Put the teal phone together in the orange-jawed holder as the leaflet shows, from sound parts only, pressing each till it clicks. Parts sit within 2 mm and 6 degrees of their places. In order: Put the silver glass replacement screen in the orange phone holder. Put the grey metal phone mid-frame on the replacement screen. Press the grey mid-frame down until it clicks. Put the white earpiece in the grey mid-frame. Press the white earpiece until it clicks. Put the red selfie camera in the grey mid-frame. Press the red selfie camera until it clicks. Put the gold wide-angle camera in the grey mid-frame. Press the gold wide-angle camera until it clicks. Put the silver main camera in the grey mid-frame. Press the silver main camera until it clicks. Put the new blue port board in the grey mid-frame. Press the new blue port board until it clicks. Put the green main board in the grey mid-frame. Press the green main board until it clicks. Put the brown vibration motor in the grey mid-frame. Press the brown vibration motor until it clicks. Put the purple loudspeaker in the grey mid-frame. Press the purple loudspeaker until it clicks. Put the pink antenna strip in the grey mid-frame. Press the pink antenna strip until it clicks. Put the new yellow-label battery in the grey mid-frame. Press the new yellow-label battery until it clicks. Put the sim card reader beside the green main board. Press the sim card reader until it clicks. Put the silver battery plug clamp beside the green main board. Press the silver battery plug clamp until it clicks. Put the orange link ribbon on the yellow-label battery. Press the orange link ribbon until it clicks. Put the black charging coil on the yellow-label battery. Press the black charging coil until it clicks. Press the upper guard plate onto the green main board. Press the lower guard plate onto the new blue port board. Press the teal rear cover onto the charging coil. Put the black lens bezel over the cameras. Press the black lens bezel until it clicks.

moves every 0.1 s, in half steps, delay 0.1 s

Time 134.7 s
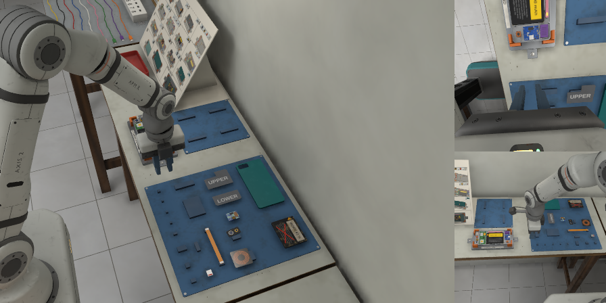C546 R465730455500600501593500537021e426603407

R547500398
R547500398
R547500398
R547500398
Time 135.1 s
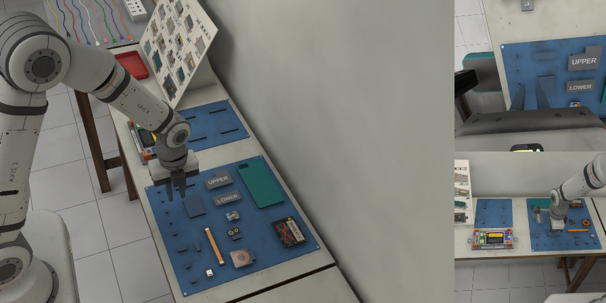C546 R474731433500600501593500537021e429600396

R548498399
R547498398
R547500398
R546502400
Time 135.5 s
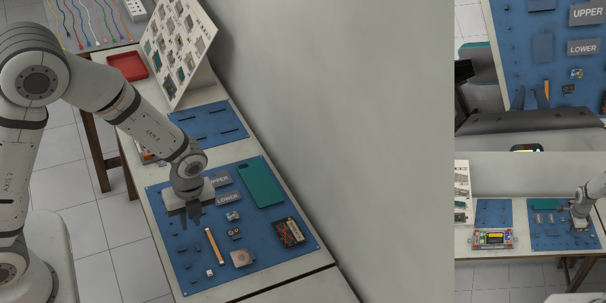C546 R484730411500600500593500537021e432599386

R544510408
R538520420
R525524450
R512524477
